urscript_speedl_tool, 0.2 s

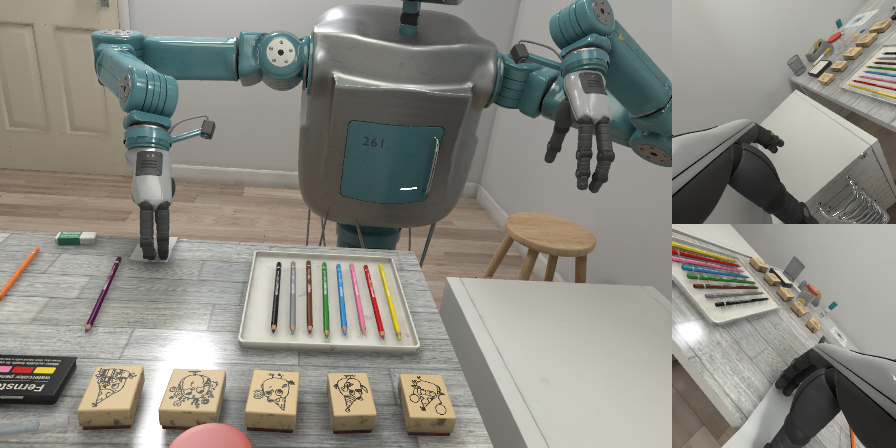R -228 365 663, -1 100 3, 20 3 -98, 78, tips 7 -26 116, 21 67 126, 4 67 126. L 362 214 714, 0 100 0, -5 0 100, 96, tips 15 12 123, 21 -106 124, 4 -106 125. Camera 380, 4 42 91, 100 -9 0

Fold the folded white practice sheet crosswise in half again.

speedl(in_tool([0.000, 0.000, 0.000, 0.00, 0.00, 0.00]), a=5) # right
rq_move(74) # right
set_thumb([0.010, 0.078, 0.034]) # right
set_index([0.000, 0.000, 0.000]) # right
set_middle([0.000, 0.000, 0.000]) # right
speedl(in_tool([0.000, 0.000, 0.000, 0.00, 0.00, 0.00]), a=5) # left
rq_move(0) # left
set_thumb([0.000, 0.000, 0.000]) # left
set_index([0.000, 0.000, 0.000]) # left
set_middle([0.000, 0.000, 0.000]) # left
